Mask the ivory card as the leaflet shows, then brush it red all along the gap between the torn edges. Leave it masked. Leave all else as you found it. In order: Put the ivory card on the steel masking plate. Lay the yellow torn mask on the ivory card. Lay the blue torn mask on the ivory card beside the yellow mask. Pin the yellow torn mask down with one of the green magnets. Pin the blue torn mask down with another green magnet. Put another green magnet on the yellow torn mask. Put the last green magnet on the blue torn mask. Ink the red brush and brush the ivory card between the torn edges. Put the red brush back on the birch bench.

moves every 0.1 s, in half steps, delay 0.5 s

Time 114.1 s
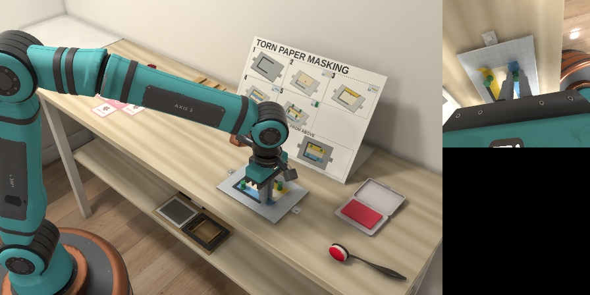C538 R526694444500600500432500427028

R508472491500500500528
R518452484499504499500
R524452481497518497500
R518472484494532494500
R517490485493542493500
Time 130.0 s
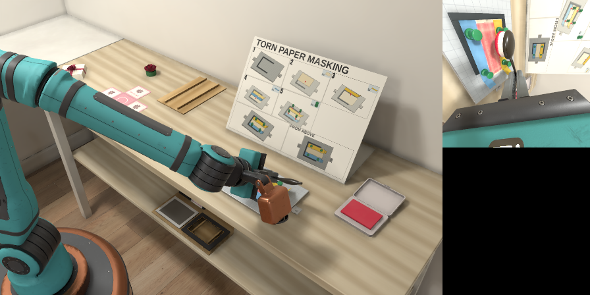C538 R532679450565558549526423558004

R512498484492500509500
R528500468483500517500
R544502451474498527500
R548504444472498532500
R551502438470500535500
R551502435468502533500
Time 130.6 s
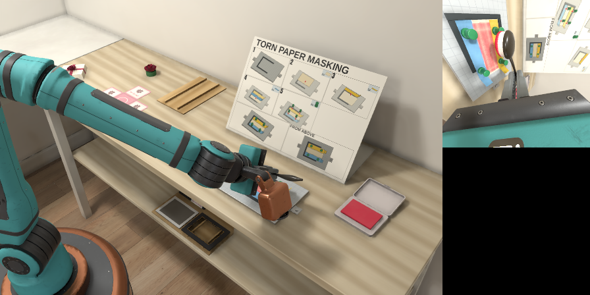C538 R532678450565558549526423558004

R551504435468500533500
R551504435468500533500
R551506435468500533500
R551506435468500533500
R548508435468498533500
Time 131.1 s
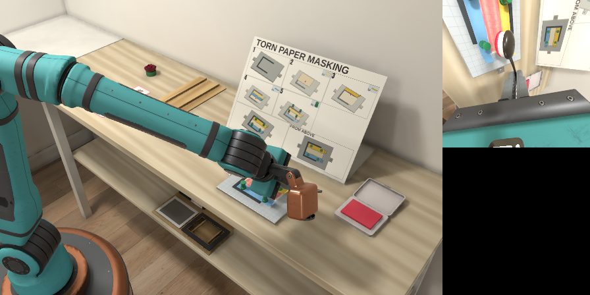C538 R542679439549579537541442571004

R549508437468498536500
R549510437468500536500
R549512437468500533500
R548514435468500533500
R548516435468498533500
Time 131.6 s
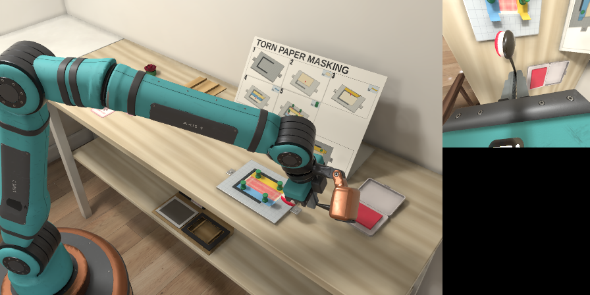C538 R554681423524596514552476582004

R548518435470500535500
R548520438470500535500
R541518442468500536500
R534516453468498533500
R529526461477498525500
